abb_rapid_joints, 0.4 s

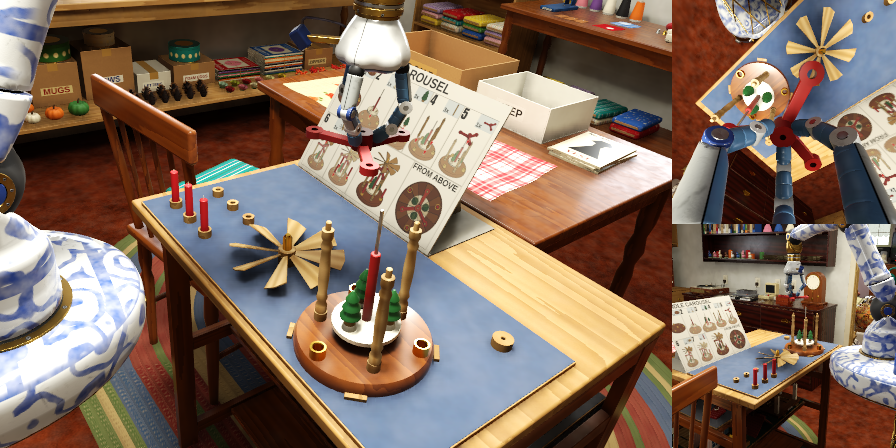R joints -25 22 -41 88 14 76 -46, 515 -51 304, -1 -1 -100, 89 46 -1, 22, tips 0 -20 145, 16 9 145, -16 9 145. Torso joints 519. Base. Camera 82 -640 606, 48 70 -52, 85 -52 9
MoveAbsJ [-24.6,22.0,-41.1,87.8,14.4,76.0,-45.7], vmax, fine, tool0;
g_MoveTo 21.5;
Set_thumb [0.0,-20.1,145.4];
Set_index [15.7,8.8,145.1];
Set_middle [-15.9,8.9,145.0];
Set_torso [519.3];
Set_base [0.0,0.0,0.0];

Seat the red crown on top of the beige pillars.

MoveAbsJ [-15.0,22.8,-41.5,90.1,14.3,73.5,-57.6], vmax, fine, tool0;
g_MoveTo 6.6;
Set_thumb [0.0,-1.9,136.5];
Set_index [-7.7,-4.2,130.6];
Set_middle [7.4,-4.1,130.6];
Set_base [0.0,-0.1,0.0];
